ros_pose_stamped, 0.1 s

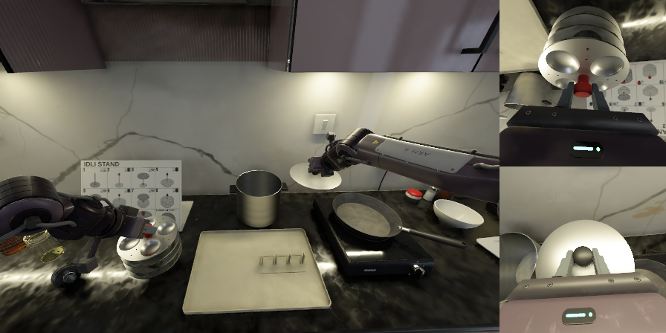R 798 -190 1102, 71 10 -69, 14 -99 0, 35. L 478 355 1055, 57 -6 -82, 11 99 1, 32. Base. Head 6 30. Camera 147 11 1481, 86 9 -50, 11 -99 0
right_pose: {position: {x: 0.7983, y: -0.1901, z: 1.1022}, orientation: {x: -0.918, y: -0.066, z: -0.390, w: 0.026}}
right_gripper: {position: 0.0351}
left_pose: {position: {x: 0.4777, y: 0.3548, z: 1.0547}, orientation: {x: 0.055, y: 0.951, z: -0.013, w: 0.303}}
left_gripper: {position: 0.0324}
base: {forward: 0.0000, left: 0.0000, turn_left: 0.000}
head: {pan: 0.107, tilt: 0.521}

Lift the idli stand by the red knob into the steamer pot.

right_pose: {position: {x: 0.7987, y: -0.1891, z: 1.1023}, orientation: {x: -0.918, y: -0.067, z: -0.391, w: 0.025}}
right_gripper: {position: 0.0252}
left_pose: {position: {x: 0.4985, y: 0.3324, z: 1.0674}, orientation: {x: 0.054, y: 0.949, z: -0.016, w: 0.309}}
left_gripper: {position: 0.0004}
